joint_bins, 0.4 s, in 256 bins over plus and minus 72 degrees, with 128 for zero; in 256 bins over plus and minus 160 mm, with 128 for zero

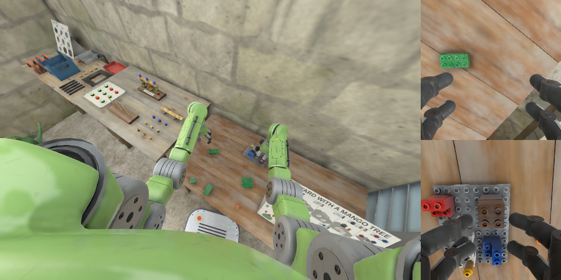R joints 0 15 27 46 146 106 -10, 568 -202 82, 0 0 -100, -91 41 0, 40, tips 18 -27 147, 18 28 147, -18 27 146, -18 -27 146. L joints 0 -4 57 45 41 -121 -33, 532 194 158, 0 0 -100, -27 96 0, 86, tips 19 51 147, 18 -51 147, -18 -50 147, -18 51 147. Torso joints 781. Base. Camera 101 17 893, 51 14 -85, 25 -97 0

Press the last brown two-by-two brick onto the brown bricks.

127 120 134 135 125 134 126 80 128 128 128 128 128 128 128 128 128 128 128 128 128 128 128 128 128 128 128 174 128 128 128 128 128 128 128 128 128 128 128 128 128 128 128 128
